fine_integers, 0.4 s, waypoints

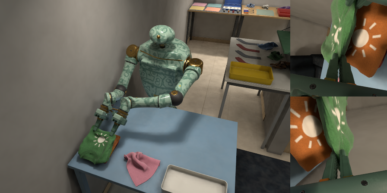R 690 -144 123, 75 -3 -66, 65 11 75, 7. L 673 -31 123, 76 -8 -65, -65 -12 -75, 5. Base. Camera 1334 607 1072, -68 -41 -60, -51 86 -2
68978,-14450,12255,16071,17726,6980,701,67310,-3123,12312,-18175,16737,-9163,517,0,0,0

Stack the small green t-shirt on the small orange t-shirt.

67384,-14704,10408,16095,17743,6940,344,65616,-3409,10469,-18454,16905,-8884,425,-10,-24,4
